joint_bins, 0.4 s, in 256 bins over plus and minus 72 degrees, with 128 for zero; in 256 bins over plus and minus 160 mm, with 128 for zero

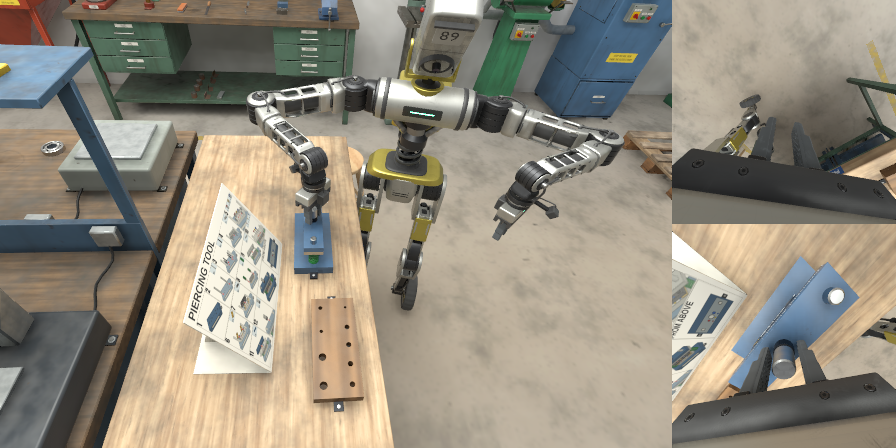R joints 84 64 -88 115 86 -88 163, 394 -269 138, 0 0 -100, -93 37 0, 36. L joints 95 70 -94 123 92 -90 108, 361 280 175, 1 0 -100, 82 -57 0, 23. Torso joints 481. Base. Camera 1142 -89 921, -68 -10 -73, -20 98 5

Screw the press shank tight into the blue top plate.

127 128 129 128 127 128 96 96 128 128 128 128 128 128 128 54 128 128 128 128
